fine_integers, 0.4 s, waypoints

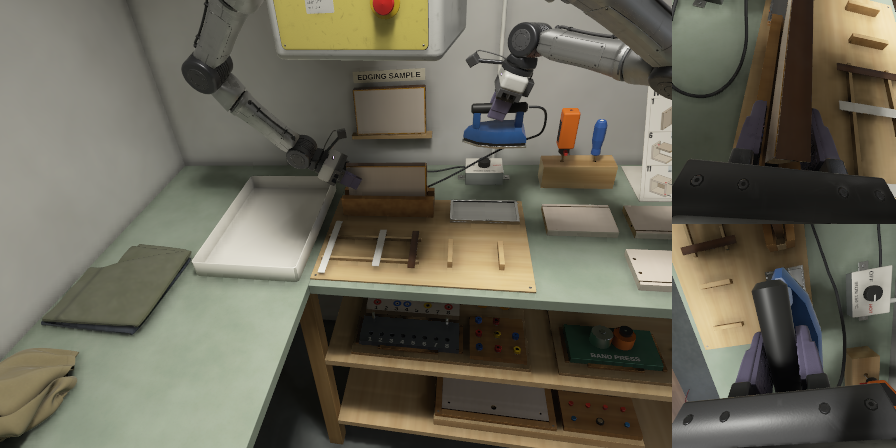R 310 -182 298, -8 33 -94, 98 22 -1, 25. L 233 173 108, 19 -85 -50, -98 -21 0, 34. Base. Camera -798 -334 778, 70 41 -58, 42 -90 -13
31012,-18178,29803,-17836,-22192,-3090,2475,23329,17310,10812,17763,-14312,10297,3395,0,0,0

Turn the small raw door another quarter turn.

31410,-19979,30603,-17850,-22226,-3120,0,23307,17295,10840,17763,-14322,10303,3395,-14,3,-1
